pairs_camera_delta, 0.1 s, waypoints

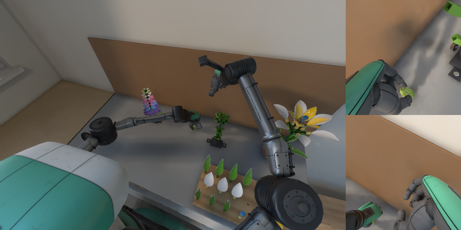R 157 -103 644, -21 56 80, 26 -76 59, 11, tips 17 28 106, 17 66 108, 6 43 74, -10 40 66, -21 39 59. L 124 65 886, 10 64 76, -66 62 -43, 6, tips 15 -31 124, 15 -62 125, 7 -44 68, -10 -40 60, -21 -40 54. Base. Camera 761, -10 -64 -76

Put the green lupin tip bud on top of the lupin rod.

R: position x=+0 y=+1 z=+0 rotation rx=+0.0 ry=-0.3 rz=+0.4 grip=+1 thumb thumb_x=+0 thumb_y=+0 thumb_z=+0 middle middle_x=+0 middle_y=+0 middle_z=+0 ring ring_x=+0 ring_y=+0 ring_z=+0 little little_x=+0 little_y=+0 little_z=+0 | L: position x=-40 y=-49 z=-37 rotation rx=-0.5 ry=-3.6 rz=-4.3 grip=-6 thumb thumb_x=+1 thumb_y=-13 thumb_z=-4 index index_x=+2 index_y=+13 index_z=-4 middle middle_x=+0 middle_y=-1 middle_z=-5 ring ring_x=-1 ring_y=-2 ring_z=-3 little little_x=+0 little_y=-1 little_z=-3 | base forward=+0 left=+0 turn_left=+0.0
